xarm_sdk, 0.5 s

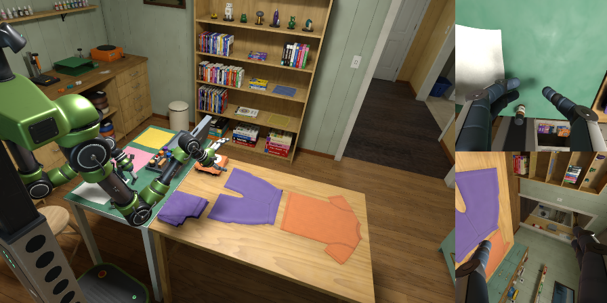R 624 -417 1120, 91 -27 -31, 38 25 89, 126, tips 0 -75 146, 12 74 147, -12 74 147. L 396 32 896, 1 0 -100, 18 -98 0, 36, tips 0 27 145, 12 -26 146, -12 -26 146. Base. Camera -300 -907 1895, 72 37 -58, 50 -87 6
right.set_servo_cartesian([623.6, -416.7, 1120.2, 109.5, 19.5, 80.3])
right.set_gripper_position(850)
right.move_thumb(0.0, -74.8, 145.6)
right.move_index(11.5, 73.6, 146.7)
right.move_middle(-11.5, 73.6, 146.7)
left.set_servo_cartesian([396.4, 31.9, 895.8, 179.8, -0.3, 10.2])
left.set_gripper_position(241)
left.move_thumb(0.0, 26.6, 145.0)
left.move_index(11.5, -26.0, 146.4)
left.move_middle(-11.5, -26.4, 146.4)
base.move(0.0, 0.0, 0.0)

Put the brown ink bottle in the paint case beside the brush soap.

left.set_servo_cartesian([296.9, 29.3, 888.9, 179.8, 0.0, 10.2])
left.set_gripper_position(243)
left.move_thumb(0.0, 26.7, 145.0)
left.move_index(11.5, -25.5, 146.3)
